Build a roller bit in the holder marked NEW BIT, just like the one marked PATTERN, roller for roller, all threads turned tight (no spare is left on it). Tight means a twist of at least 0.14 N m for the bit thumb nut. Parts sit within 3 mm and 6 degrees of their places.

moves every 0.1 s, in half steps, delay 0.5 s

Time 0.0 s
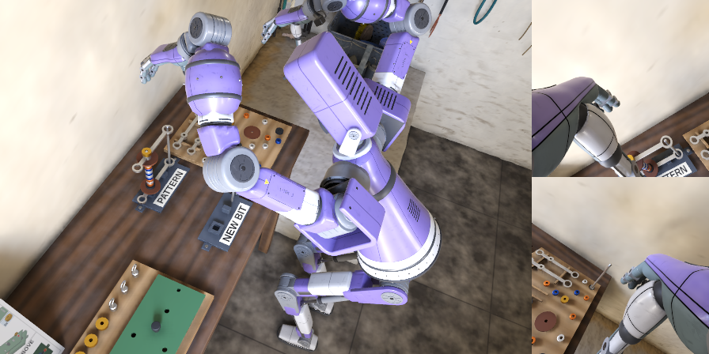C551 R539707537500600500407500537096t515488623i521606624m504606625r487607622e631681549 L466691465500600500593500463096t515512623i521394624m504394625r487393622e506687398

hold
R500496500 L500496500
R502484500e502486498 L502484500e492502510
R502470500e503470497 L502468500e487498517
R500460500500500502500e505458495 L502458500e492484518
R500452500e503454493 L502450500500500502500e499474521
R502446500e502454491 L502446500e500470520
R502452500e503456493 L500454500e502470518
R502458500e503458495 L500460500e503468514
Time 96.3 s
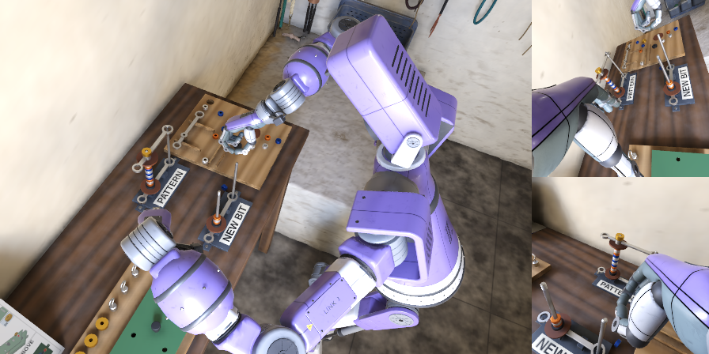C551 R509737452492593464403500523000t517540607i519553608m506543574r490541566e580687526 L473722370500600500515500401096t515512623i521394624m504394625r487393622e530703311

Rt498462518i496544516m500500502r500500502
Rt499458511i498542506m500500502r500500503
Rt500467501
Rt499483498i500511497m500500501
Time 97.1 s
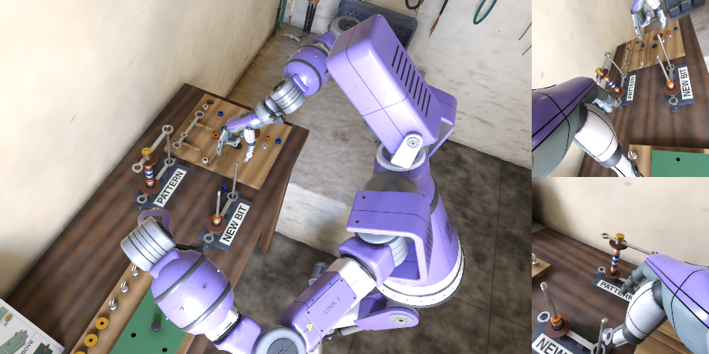C551 R509737452492593464403500523060t516496625i515598626m506543574r490540566e580687526 L473722370500600500515500401096t515512623i521394624m504394625r487393622e530703311

R492514512500504500500t500509501i500495501
R486524520500508500500t500510502
R489518515t500509501i500495501
R497508505500502500500t500506500i500493500
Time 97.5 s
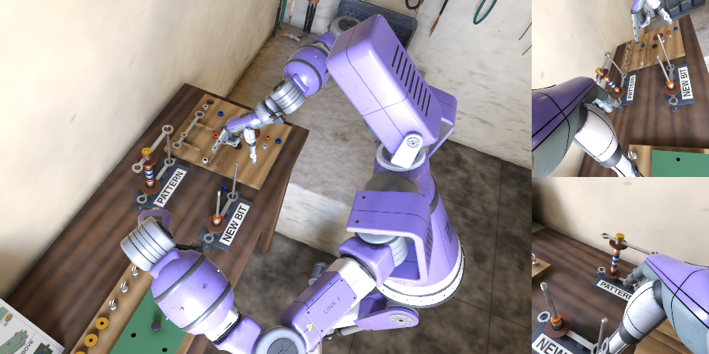C551 R509737452492593464403500523071t515488623i515605624m506543574r490541566e580687526 L473722370500600500515500401096t515512623i521394624m504394625r487393622e530703311

R498504502500502500500t500504500
R495508505500504500500t500505500i500494500
R490516512500506500500t500506500i500493500
R489524517500506500500i500493500
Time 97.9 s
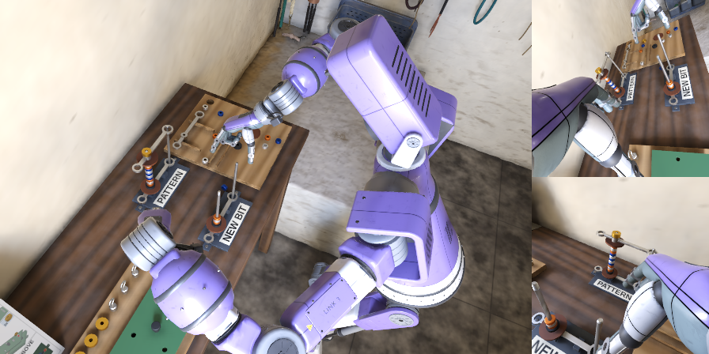C551 R507741454490593464403500526061t515496624i515600625m506543574r490541566e580689526 L473722370500600500515500401096t515512623i521394624m504394625r487393622e530703311

R487528517500508500500t500505500i500494500
R487528517500508500500t500505500i500494500
R489530513500508500500i500494500
R492532508500510500500t500504500i500494500
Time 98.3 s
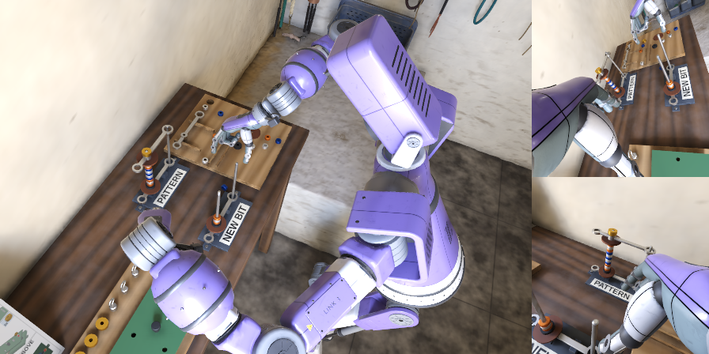C551 R506742456489593464404500529050t515503624i515592625m506543574r490541566e580690526 L473722370500600500515500401096t515512623i521394624m504394625r487393622e530703311

R493536506500512502500t500504500i500495500e490516494
R495536503500512502500t500504500i500495500
R497538503500510500500t500503500i500495500
R496540501500510500500t500504500i500496500
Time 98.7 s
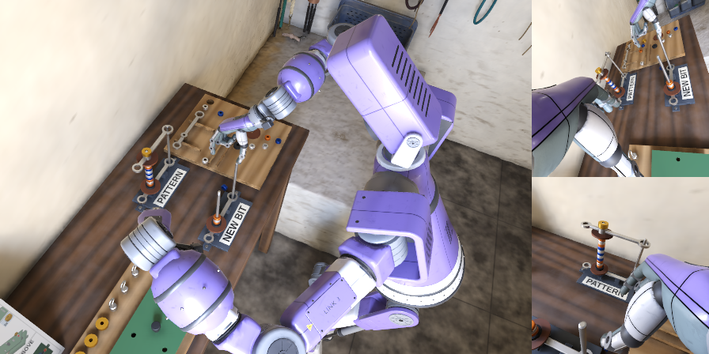C551 R503748459488593465406501534039t515509624i515584625m506543574r490541566e580694526 L473722370500600500515500401096t515512623i521394624m504394625r487393622e530703311

R497538497500510500500t500504500i500496500
R502536491500510500500t500504500i500496500
R504536489500510500500t500504500i500496500
R504536489500510500500t500504500i500496500
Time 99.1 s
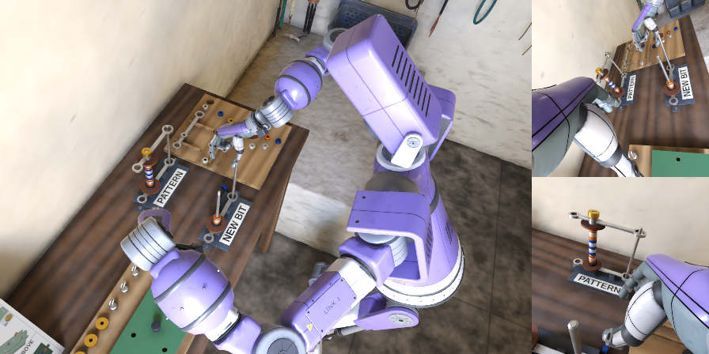C551 R502756460484593466409500542032t515514624i515577625m506543574r490541566e578698525 L473722370500600500515500401096t515512623i521394624m504394625r487393622e530703311

R504538489500510500500t500504500i500496500e484522485
R504534491500510500500t500504500i500496500
R503530493t500504500i500496500
R503528493500504500500t500504500i500496500
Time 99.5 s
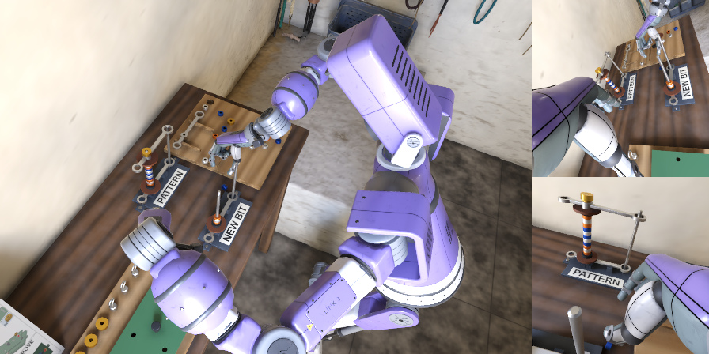C551 R501764459482593467412500548025t515518624i515572625m506543574r490541566e576704523 L473722370500600500515500401096t515512623i521394624m504394625r487393622e530703311

R503528493500506500500t500505500i500496500
R503528493500506500500t500505500i500496500
R501524496t500505500i500496500
R502520498502502500500t500505500i500495500
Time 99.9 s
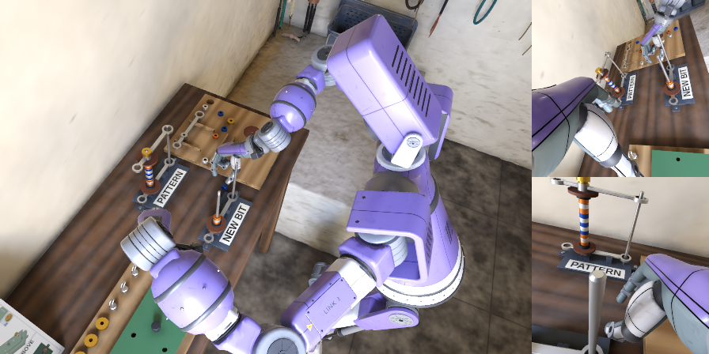C551 R502772457480593468416500554018t515523624i516568625m506543574r490541566e573709520 L473722370500600500515500401096t515512623i521394624m504394625r487393622e530703311

R500514500t499504500i500495500
R500514500t499505500i500495500
R500514500t499505500i500495500e498502498
R500512500t500505500i501495500e498500498
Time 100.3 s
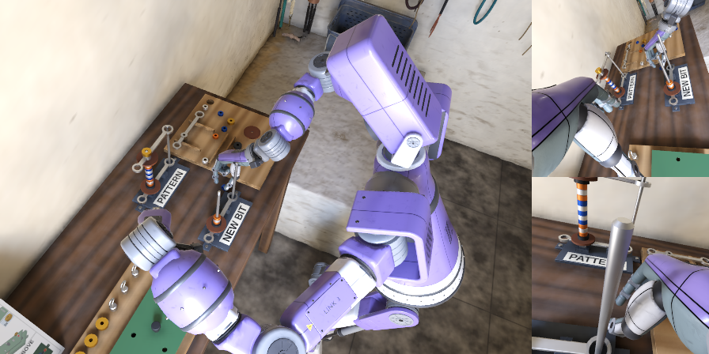C551 R502778456479593469418500557010t516528624i516563625m506543574r490541566e572714518 L473722370500600500515500401096t515512623i521394624m504394625r487393622e530703311

Rt500505500i501495500
Rt500505500
Rt500505500
Rt501504498i501494498
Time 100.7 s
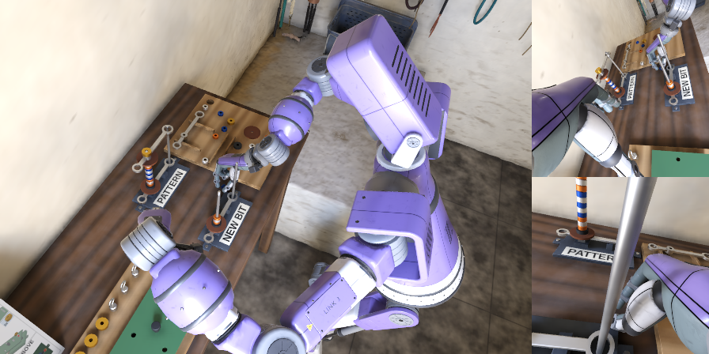C551 R502782456479593470419500558000t515535625i516556626m506543574r490541566e572715517 L473722370500600500515500401096t515512623i521394624m504394625r487393622e530703311

Rt501508497i501490497m500500498r500500498
R500500502500504500500t501505498i501494498m500500497r500500497
R502502502500506500500m500500497r500500497
R502502502500506500500m500500497r500500497
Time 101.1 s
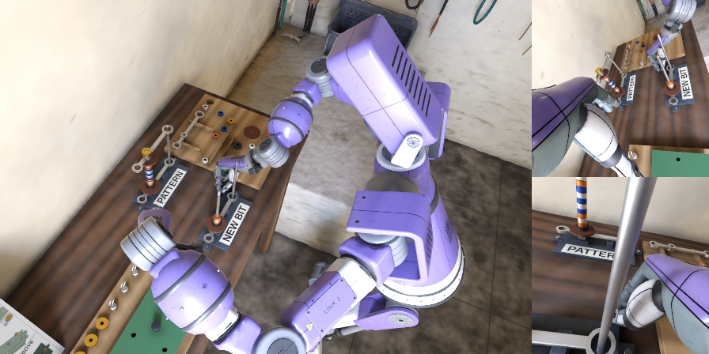C551 R502783456478593470418500558000t515540625i517553626m506543574r490541566e572715517 L473722370500600500515500401096t515512623i521394624m504394625r487393622e530703311

R500502502500508500500t500504499m500500497
R502502502500508500500r500501498
R502502502500508500500
R502500502500506500500
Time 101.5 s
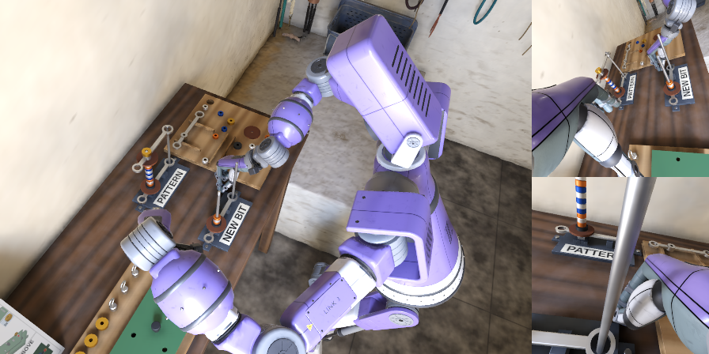C551 R502783456478593470420500559000t515540624i517551625m506543572r490541564e572716517 L473722370500600500515500401096t515512623i521394624m504394625r487393622e530703311

R503500503500506500500
R503500505500506500500i500496498
R503498505500504500500
R506496507i501496499
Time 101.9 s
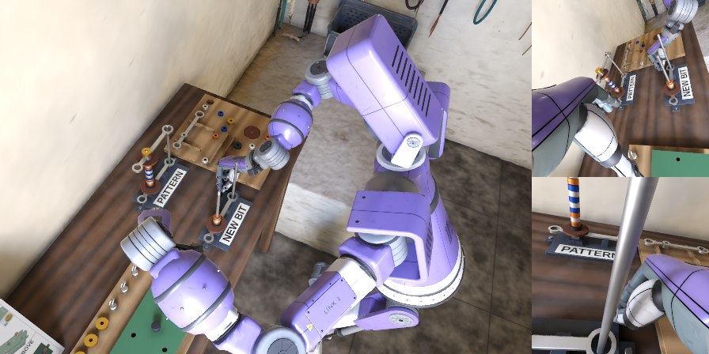C551 R503783457476593471423500564000t515540625i517551625m506543569r490541561e571717516 L473722370500600500515500401096t515512623i521394624m504394625r487393622e530703311

R507494511t501504498i501496499
R507492513
R507490511500496500500
R506486507500490500500t500504499i500499500r500500501
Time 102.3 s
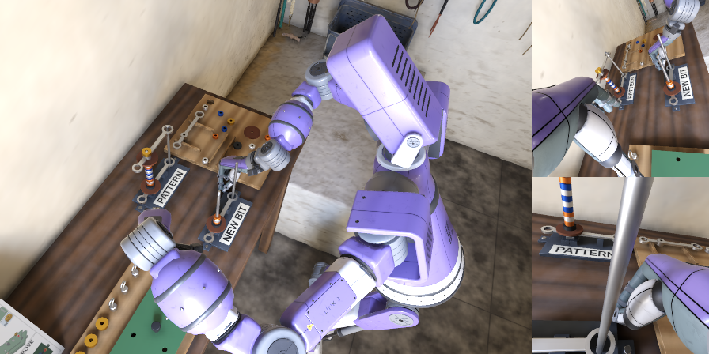C551 R503783458475593472426500567000t515540624i517551625m506543569r490542560e572718516 L473722370500600500515500401096t515512623i521394624m504394625r487393622e530703311

R503482505500486500500m500500501r500499501
R502482502500486500500e509476514
R500484502500488500500t501505498i501498499
R500490502m500500499
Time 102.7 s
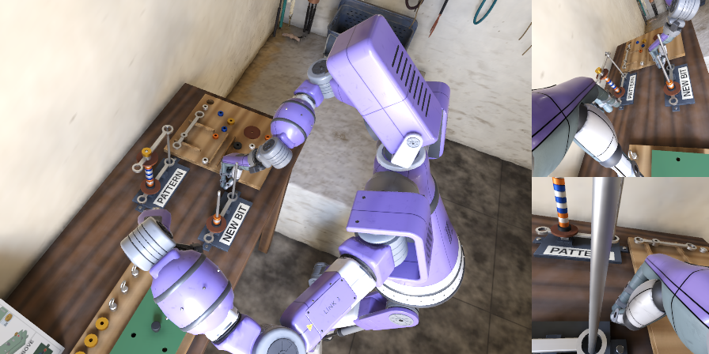C551 R505782460475593472426500567000t515539624i517549625m506543569r490542560e574716518 L473722370500600500515500401096t515512623i521394624m504394625r487393622e530703311

R500498502r500501499
Rt501504499
hold
hold
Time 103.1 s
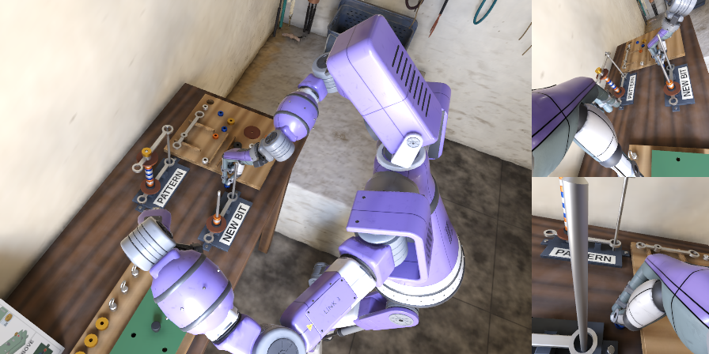C551 R506778461477593470420500560000t514539624i517551625m506543569r490541562e576712521 L473722370500600500515500401096t515512623i521394624m504394625r487393622e530703311

Rt500505498i500501500r500499501
Rt500504498m500500501
hold
R500500500500498500500
R500500502500494500500t500500499i499506501m500500501r500500501
R499502504500488500500t500491500i498517502m500500503r500500503
R500502508500480500500t500485500i498524502m500500505r500500504
R500502510500474500500i498517500
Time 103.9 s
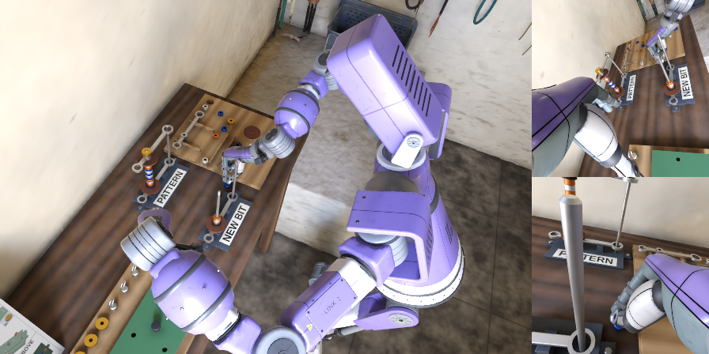C551 R506777461478593470419500558000t515538624i518548625m506543569r490541562e576712521 L473722370500600500515500401096t515512623i521394624m504394625r487393622e530703311

R499502513498470500500t500493500i499508499
R499502513498468500500t500499500i499502499
R499502513500468500500e511472512
R499502513500468500500
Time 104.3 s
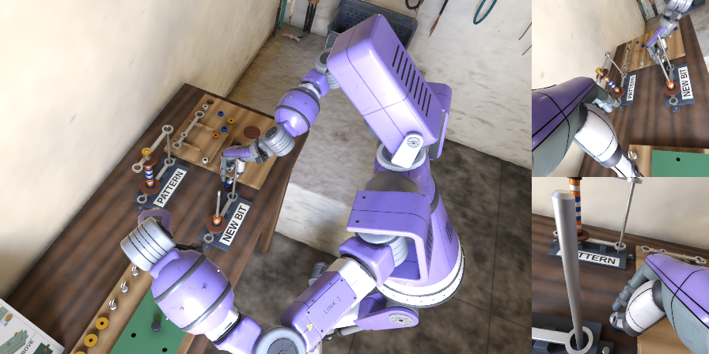C551 R506778461481593468414500551008t515530624i517563627m506543572r490541564e579710523 L473722370500600500515500401096t515512623i521394624m504394625r487393622e530703311

R499502513500466500500t500501501
R500502510500468500500
R500502510500470500500
R500502510500472500500
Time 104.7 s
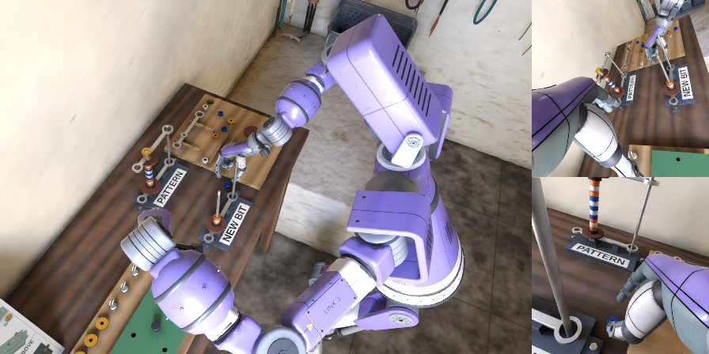C551 R506778464489593464404500529019t515523624i515571626m506543574r490541566e582706526 L473722370500600500515500401096t515512623i521394624m504394625r487393622e530703311

R499502506500480500500
R497500505500488500500t500501500
R499500504500494500500
R500500502
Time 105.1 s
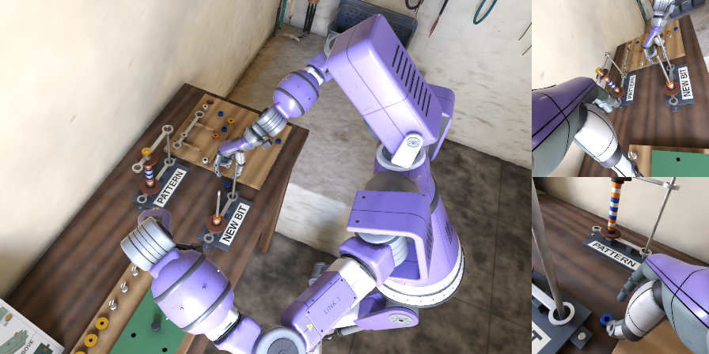C551 R506779467499593463400500503018t515524625i515571626m506543574r490541566e582700527 L473722370500600500515500401096t515512623i521394624m504394625r487393622e530703311

hold
hold
hold
R501510485
